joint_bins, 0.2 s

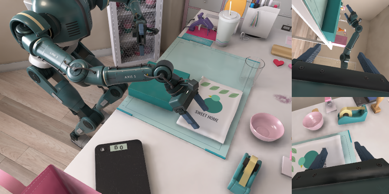R joints 83 15 -56 40 41 -60 -155, 789 -222 904, 74 -5 -68, -5 -100 1, 81. L joints 14 65 -35 134 -61 7 -149, 397 94 886, 50 -87 0, -1 -1 100, 110. Torso joints 235. Camera 839 -754 1551, -30 60 -74, 89 45 1

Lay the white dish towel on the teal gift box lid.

127 128 129 129 127 128 128 188 126 127 129 128 130 128 124 255 115
